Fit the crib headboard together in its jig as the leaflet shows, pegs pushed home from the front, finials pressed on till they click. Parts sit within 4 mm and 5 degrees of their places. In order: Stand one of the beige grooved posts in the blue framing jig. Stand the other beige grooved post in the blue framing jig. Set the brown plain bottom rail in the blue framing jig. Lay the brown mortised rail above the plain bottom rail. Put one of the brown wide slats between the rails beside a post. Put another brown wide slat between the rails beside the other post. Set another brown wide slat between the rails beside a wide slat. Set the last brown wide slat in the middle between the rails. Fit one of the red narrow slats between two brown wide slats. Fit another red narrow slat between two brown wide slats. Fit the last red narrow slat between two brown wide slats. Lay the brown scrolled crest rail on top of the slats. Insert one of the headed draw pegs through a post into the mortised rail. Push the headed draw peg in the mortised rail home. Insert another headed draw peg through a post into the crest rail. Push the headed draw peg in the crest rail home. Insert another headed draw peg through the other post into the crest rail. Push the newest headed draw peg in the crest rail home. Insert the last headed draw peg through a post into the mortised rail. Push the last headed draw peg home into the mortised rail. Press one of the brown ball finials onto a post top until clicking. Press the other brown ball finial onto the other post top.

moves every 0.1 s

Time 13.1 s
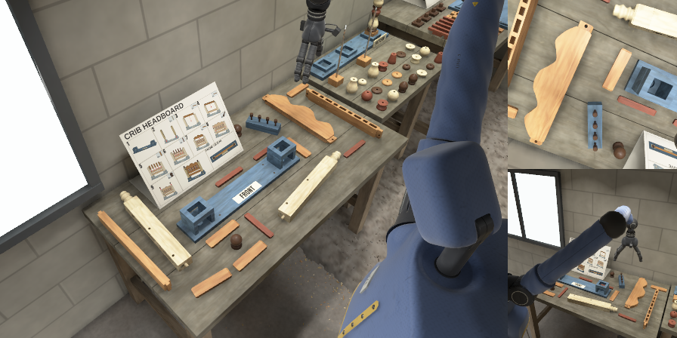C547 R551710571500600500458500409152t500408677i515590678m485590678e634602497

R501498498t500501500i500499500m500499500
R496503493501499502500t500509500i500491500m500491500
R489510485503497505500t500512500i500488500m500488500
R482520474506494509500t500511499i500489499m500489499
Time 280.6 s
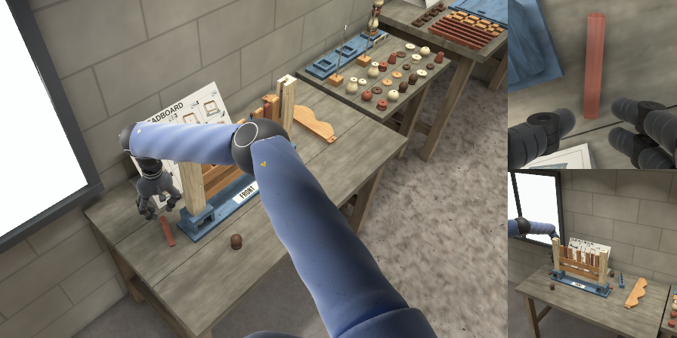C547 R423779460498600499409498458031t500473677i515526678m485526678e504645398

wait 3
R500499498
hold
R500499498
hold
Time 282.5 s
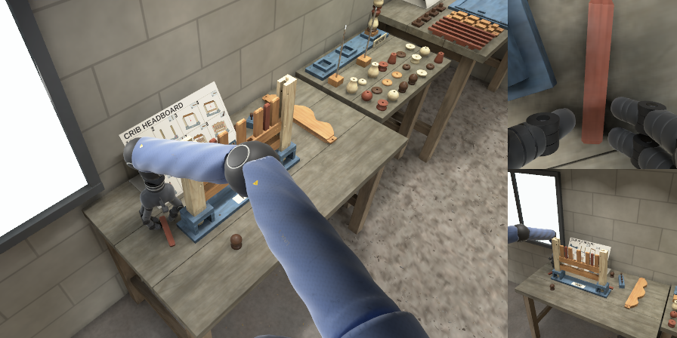C547 R423793460499600499409498458031t500473676i515526678m485526678e500658395

R500502498500500500500
Rt500503501i500496500m500495500
Rt500510501i500489500m500490500
Rt500505499i500496499m500496499
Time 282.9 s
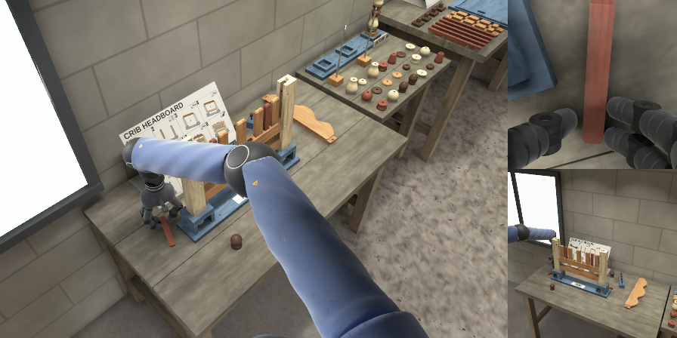C547 R423793460499600500409499458021t500477677i515520678m485520678e500658395

Rt500512496i500491497m500491497
Rt500516494i500488496m500488496
hold
R500499498t500513496i500490497
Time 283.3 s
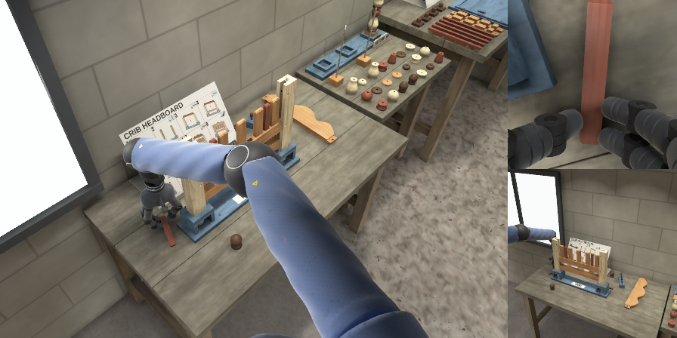C547 R423794460499600500409499458015t500480675i515517677m485517677e500658395

R500490498
R500477498
R500464498
R500456497
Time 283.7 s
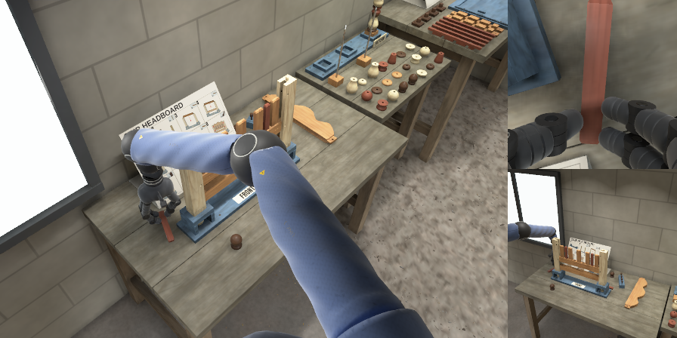C547 R423784460498600500409498458015t500480676i515517677m485517677e503652397

R500448496
R499440495e507463503
R498436495e505460502
R498434494e504461500
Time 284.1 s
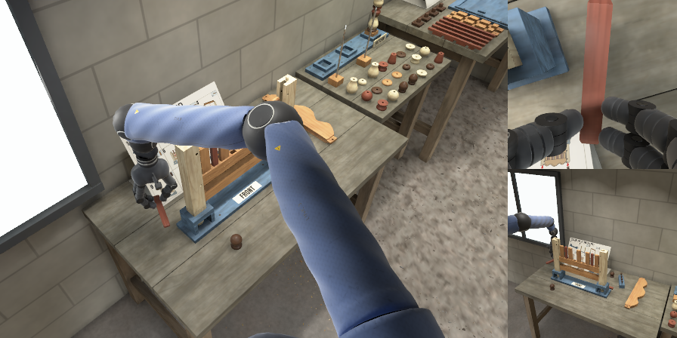C547 R423760458498600500409498458015t500480676i515517677m485517677e510636400

R498434493e502461498
R499433493
R499434494
R499433494
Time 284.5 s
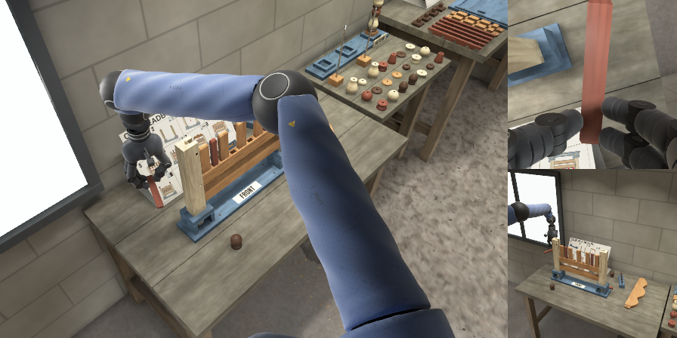C547 R422732456498600500409498458015t500480676i515517677m485517677e514618400

R501434493e501461492
R504434493500500500500e502452489
R509435493e508452488
R514436492500500501500
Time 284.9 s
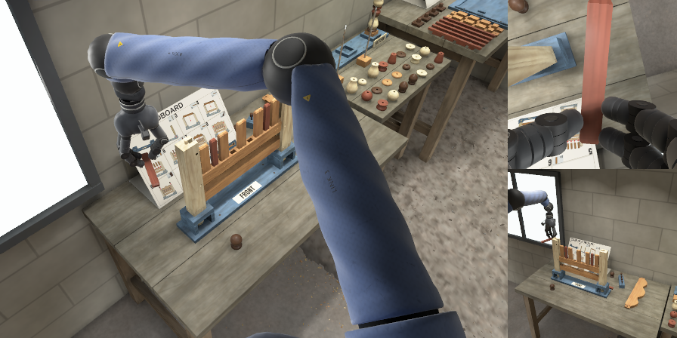C547 R425706454497600501409498458015t500480676i515517677m485517677e519598396

R523440492501499501500
R532449492502499502500
R544462492503499503500e560485502
R552476494504498505500e573494503
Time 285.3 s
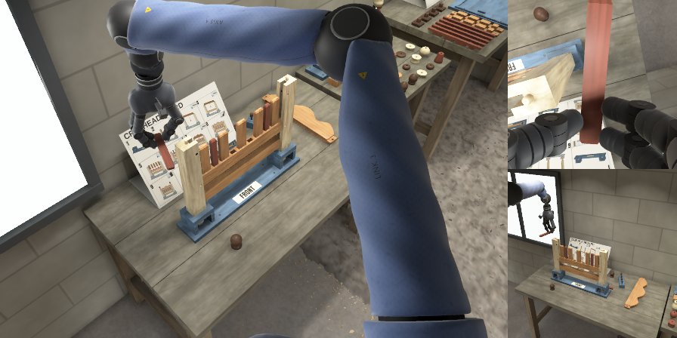C547 R440687451493600505410496456015t500480676i515517677m485517677e538585395

R552489499508498507500e578500501
R546498504511498509500
R542502507513497510500
R539505511515497511500
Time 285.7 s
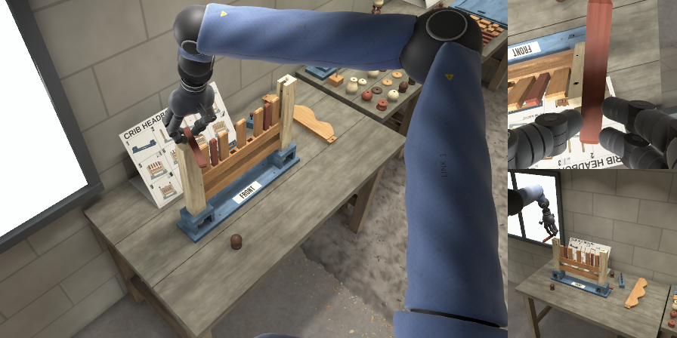C547 R457686454482597518412492452015t500480676i515517677m485517677e572587395

R538507513517497512500e578523490
R536509515519497513500e577528486
R535510517521496514500e578536483
R534512519522496515500e577546480
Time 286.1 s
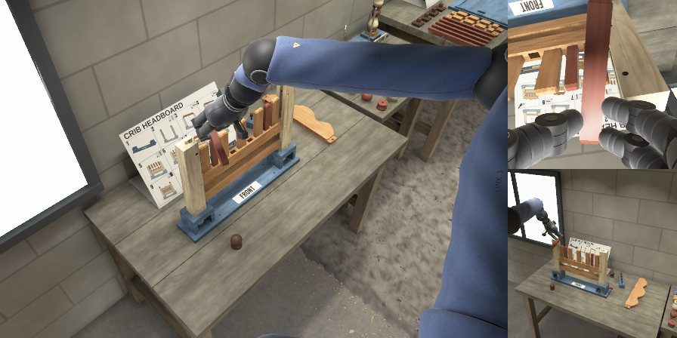C547 R474690463461581544417490445015t500480676i515517677m485517677e604597390

R533513521522496516500e574552477
R532515522522496516500e568557475
R530514522523496515500e559556474
R528515522523497515500
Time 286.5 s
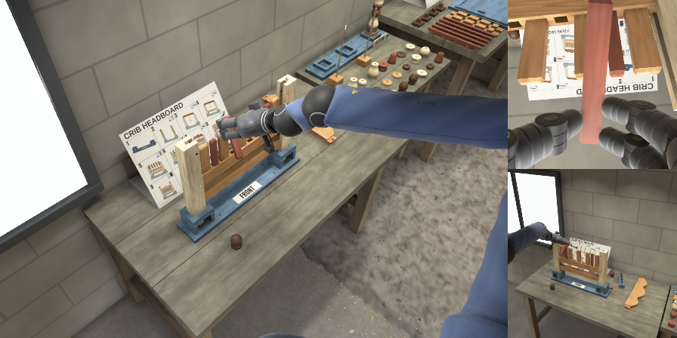C547 R486696473444555562422491438015t500480676i515517677m485517677e631617381

R527515522522497515500
R527515523522496516500
R528515523522496515500
R528515523523496515500e506543496
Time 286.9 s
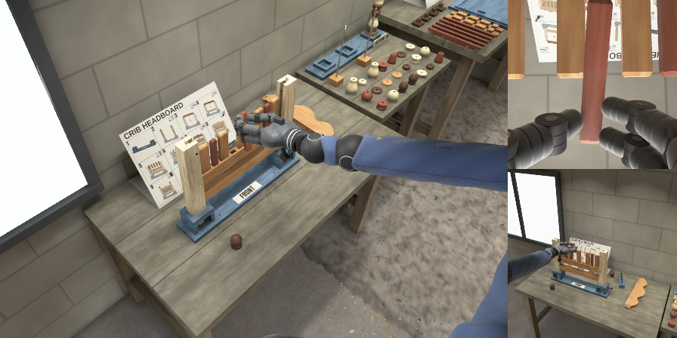C547 R497701483432523570427493432015t500480676i515517677m485517677e643637373

R526514522523497515500
R524514521522497514500
R518515519518497512500
R509515517514498509500
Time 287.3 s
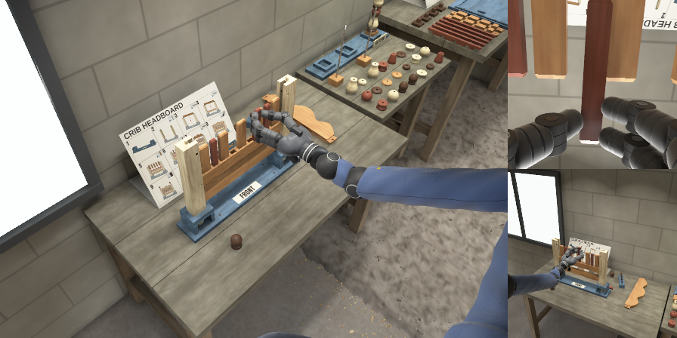C547 R506706492428492569431499428015t500480676i515517677m485517677e641651375

R498515514509499506500
R492514511
R491509507
R495504503
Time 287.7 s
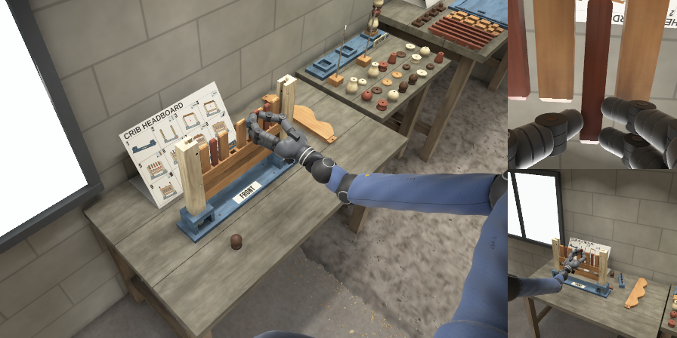C547 R504712497428486568431500427015t500480676i515517677m485517677e633659379

Re495501504
R500498499
hold
hold
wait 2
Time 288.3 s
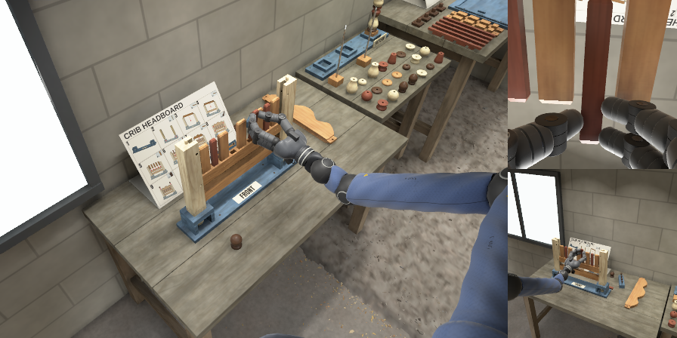C547 R504712497428485568431500427015t500480676i515517677m485517677e632659380

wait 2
R496502499501500499500
R494506500501500498500
R494508501499500498500
R496506501
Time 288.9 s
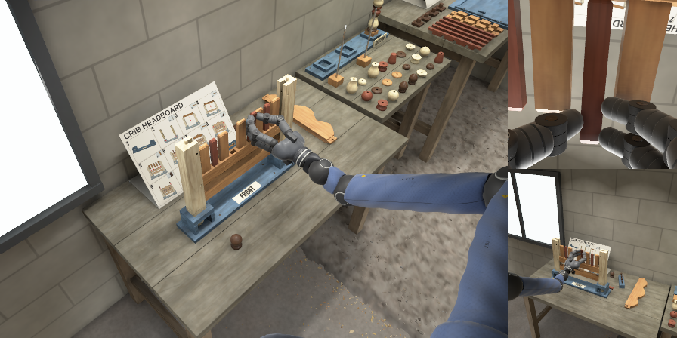C547 R502714498428487568431501427015t500480676i515517677m485517677e631660381

R497503500498500498500
R498502500498500497500
R498501501498500497500
R497503501498500498500
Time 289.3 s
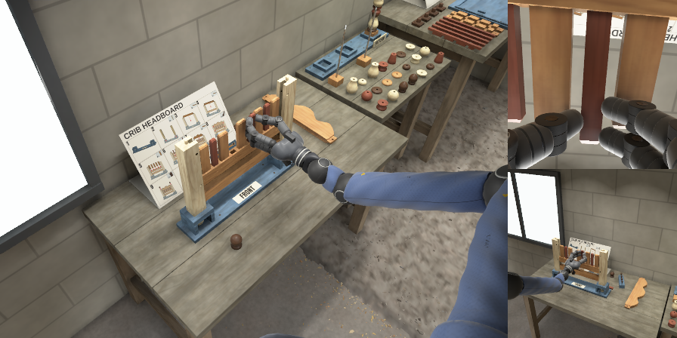C547 R501716498428491568431502427015t500480676i515517677m485517677e631659381

R497504501498500498500
R498506500
R499503499
hold
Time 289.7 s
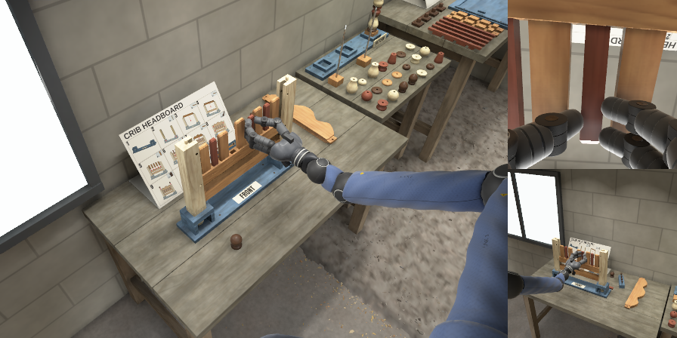C547 R500719499427493568431501427015t500480676i515517677m485517678e630659382

hold
Rt500506498i500495499m500495498
Rt500499500i500499500m500499500
R500499498t500499500i500501500m500502500
Rt500498500i500503500m500503500
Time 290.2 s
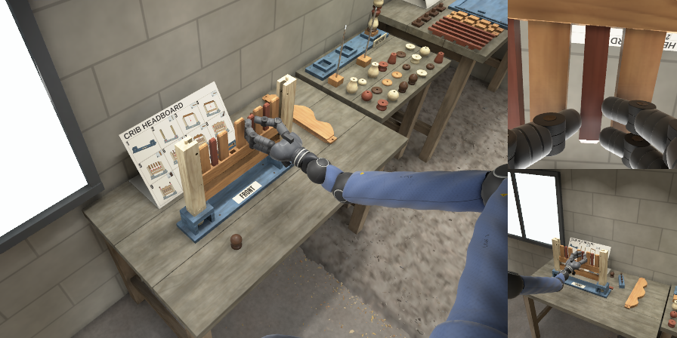C547 R501719499427493568431501427017t500478676i515518678m485518678e630659382

Rt500497500i500504500m500504500
Rt500493500i500508500m500508500
hold
Rt500495500i500507500m500505500
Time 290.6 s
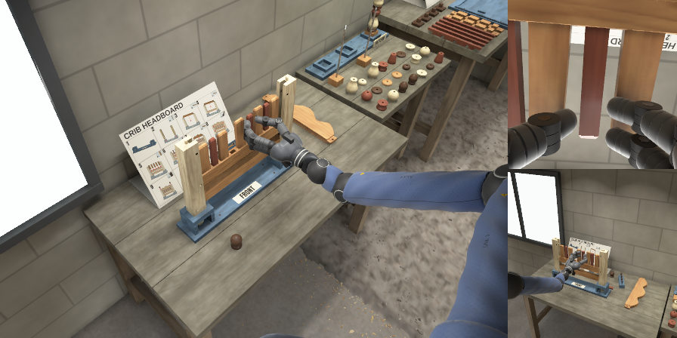C547 R501719499427493568431501427028t500473676i515523677m485525678e630659382

Rt500496500i500506501
Rt500498500i500505501
Ri500505501
R499499498t500501500
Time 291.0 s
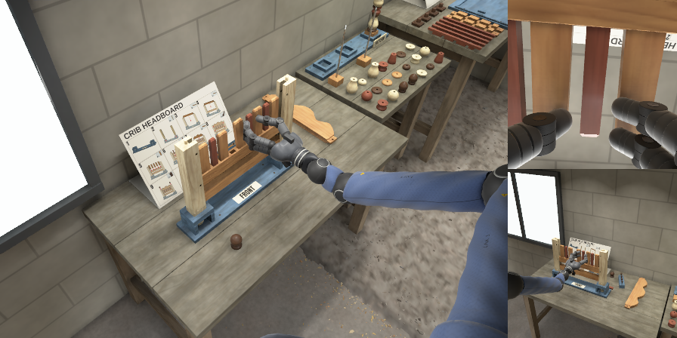C547 R501719499427493568431501427034t500470676i515527677m485527678e630659381

R503499494
R510499488i500503501e507499495
R516499483i500500501
R517499482i500498500
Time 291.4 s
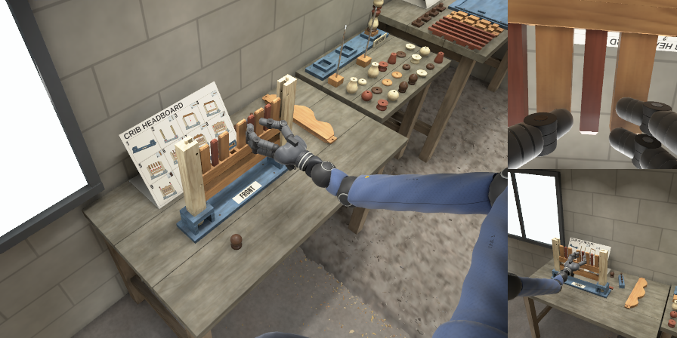C547 R505719495428493569431501427035t500471676i515531678m485527678e634658379

R513500486i500497500
R506499493500500500500
R500499497
hold
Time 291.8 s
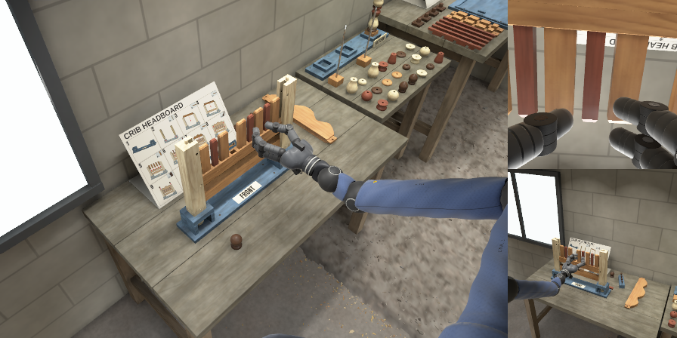C547 R508720492428493569431501427034t500471676i515528678m485527678e637658377

hold
hold
hold
hold
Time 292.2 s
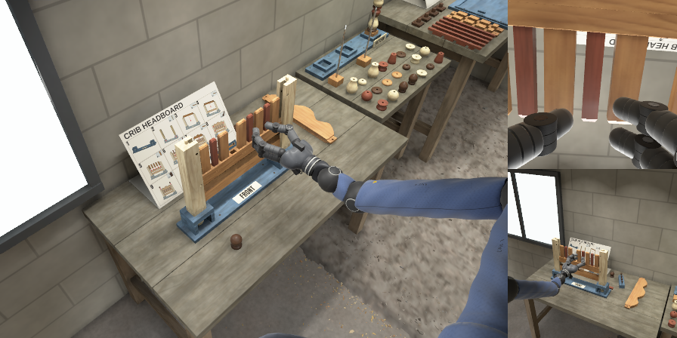C547 R508720492428493569431501427034t500471676i515528678m485527678e637658376

hold
hold
hold
hold
